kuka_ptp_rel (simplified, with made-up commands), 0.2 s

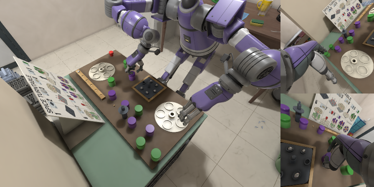R joints 133 24 -105 124 60 -96 123, 470 -40 80, 0 0 -100, 92 -39 -1, 9, tips 18 30 106, 18 64 108, 7 43 74, -10 41 66. L joints 88 73 -28 102 85 -81 0, 525 363 201, 0 0 -100, -93 38 -1, 96, tips 15 12 123, 21 -106 124, 4 -106 125, -13 -107 122. Torso joints 307. Base. Camera 845 431 652, -41 -47 -79, -73 68 -3

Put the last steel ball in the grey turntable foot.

R: PTP_REL {A1 -0.33, A2 6.00, A3 -1.50, A4 -2.90, A5 -1.62, A6 3.20, A7 -4.39}
L: PTP_REL {A1 -1.15, A2 0.21, A3 -0.09, A4 0.18, A5 -0.13, A6 0.93, A7 -0.07}
SET_torso({t1 5.6})
